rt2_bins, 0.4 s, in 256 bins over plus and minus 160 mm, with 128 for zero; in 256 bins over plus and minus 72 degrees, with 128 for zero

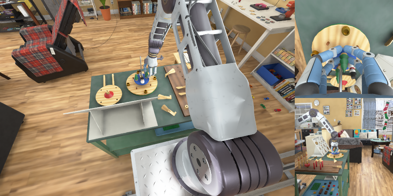R 850 20 90, -6 15 -99, -97 -26 2, 1, tips 18 -11 144, 18 7 143, -18 16 146, -18 -16 146. Base. Camera 230 174 703, 55 -13 -82, -22 -98 0

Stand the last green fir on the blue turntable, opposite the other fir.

0 132 129 124 128 128 136 253 128 128 128 128 128 128 128 128 128 128 128 128 128 128 128
